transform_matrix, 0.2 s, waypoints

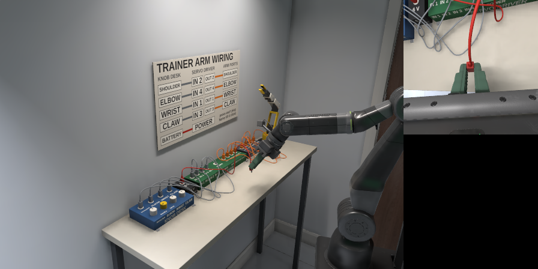R 439 -56 925, 55 7 -83, -26 -93 -24, 11. Base. Camera 247 1079 1463, 32 -89 -34, -94 -33 -1
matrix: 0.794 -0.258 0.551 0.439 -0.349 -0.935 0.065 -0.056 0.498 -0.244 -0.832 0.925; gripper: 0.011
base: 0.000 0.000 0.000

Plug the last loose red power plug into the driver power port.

matrix: 0.776 -0.149 0.613 0.443 -0.217 -0.975 0.037 -0.098 0.593 -0.161 -0.789 0.928; gripper: 0.000
base: -0.001 0.000 0.000
